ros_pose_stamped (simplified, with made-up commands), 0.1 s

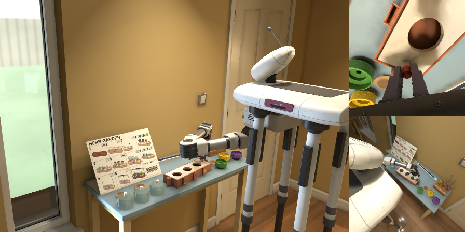R 615 -13 84, 21 -15 -97, 60 80 1, 16. Base. Camera -710 1349 900, 74 -62 -28, -64 -77 3
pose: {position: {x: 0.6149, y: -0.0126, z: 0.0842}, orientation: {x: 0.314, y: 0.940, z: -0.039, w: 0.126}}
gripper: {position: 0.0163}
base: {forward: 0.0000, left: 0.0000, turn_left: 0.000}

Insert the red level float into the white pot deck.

pose: {position: {x: 0.6148, y: -0.0125, z: 0.0842}, orientation: {x: 0.314, y: 0.940, z: -0.038, w: 0.126}}
gripper: {position: 0.0323}
base: {forward: -0.0001, left: 0.0001, turn_left: 0.000}
